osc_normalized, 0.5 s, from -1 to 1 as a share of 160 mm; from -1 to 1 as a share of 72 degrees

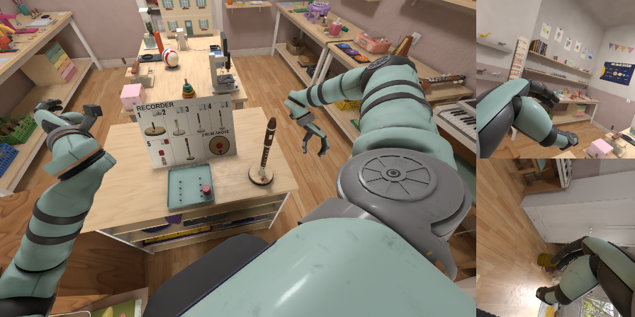R 263 -522 976, -45 41 -79, -73 -68 6, 41, tips 12 13 104, 18 66 105, 3 66 105. L 547 90 1244, 87 -38 -32, -47 -82 -32, 54, tips 13 -6 105, 18 -73 106, 4 -73 105. Base. Head -33 52. Camera 67 -43 1498, 50 -33 -80, -54 -84 1

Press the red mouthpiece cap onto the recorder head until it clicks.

[-0.218, -0.177, -0.239, 0.000, 0.000, 0.000, -0.01, 0.000, 0.000, 0.000, 0.000, 0.000, 0.000, 0.000, 0.000, 0.000, -0.154, -0.392, -0.718, 0.056, 0.110, -0.182, -0.35, 0.000, 0.000, 0.000, 0.000, 0.000, 0.000, 0.000, 0.000, 0.000, 0.000, 0.000, 0.000, 0.000, 0.000]
